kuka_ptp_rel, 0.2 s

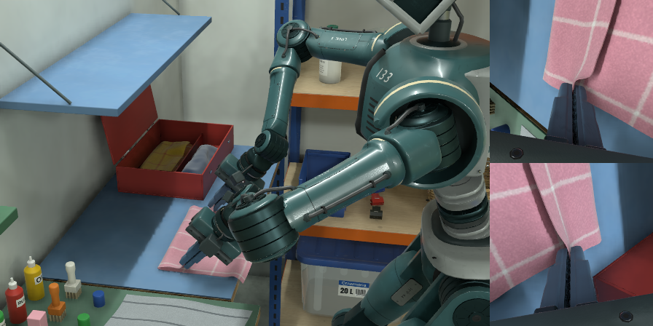R joints 90 29 -129 112 -153 62 24, 486 -125 25, 64 1 -77, 77 1 64, 2. L joints 72 41 -108 114 -161 64 7, 485 127 27, 66 -9 -75, -75 0 -66, 2. Torso joints 382. Base. Camera 151 1265 799, 17 -89 -42, -98 -19 0

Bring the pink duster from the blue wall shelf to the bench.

R: PTP_REL {A1 -0.15, A2 0.07, A3 0.04, A4 0.60, A5 -0.29, A6 0.58, A7 0.29}
R: GRIP(0.0)
L: PTP_REL {A1 -0.17, A2 0.24, A3 -0.05, A4 0.46, A5 -0.32, A6 0.24, A7 0.17}
L: GRIP(0.0)
